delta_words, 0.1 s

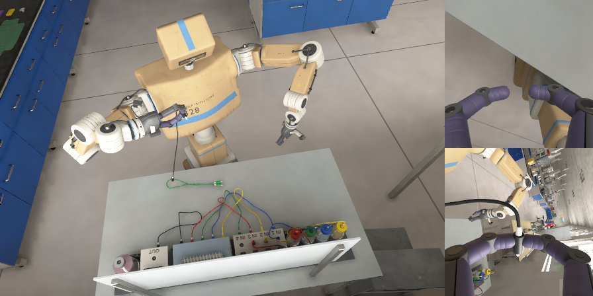R -176 643 577, 79 25 55, 41 -89 -18, 6, tips 0 -12 129, 0 11 129. L 207 1140 795, -9 99 10, -73 0 -69, 21, tips 0 19 130, 0 -19 131. Base. Camera 1312, -7 83 56, 100 9 0

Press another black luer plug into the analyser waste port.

R right 0 tipaway 0 close 6t500518488i500473479 L right 0 tipaway 0 open 1t500500500i500500500 B481476479
